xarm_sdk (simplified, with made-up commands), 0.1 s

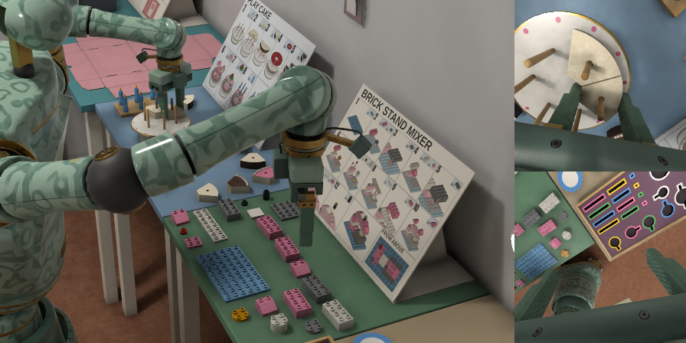R 603 -356 339, 0 0 -100, 0 -100 0, 110. L 372 565 64, 0 -1 -100, 70 71 0, 45. Base. Camera 461 -1454 1081, 6 86 -51, 100 -6 1
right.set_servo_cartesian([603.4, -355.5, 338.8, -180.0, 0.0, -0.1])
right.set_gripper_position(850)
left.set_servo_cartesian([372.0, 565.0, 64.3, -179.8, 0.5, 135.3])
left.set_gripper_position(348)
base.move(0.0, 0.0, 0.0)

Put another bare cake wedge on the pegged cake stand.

right.set_servo_cartesian([603.6, -355.6, 338.7, -180.0, 0.0, -0.1])
left.set_servo_cartesian([372.5, 565.1, 63.9, -179.8, 0.5, 135.3])
left.set_gripper_position(433)
base.move(0.2, 0.0, 0.0)
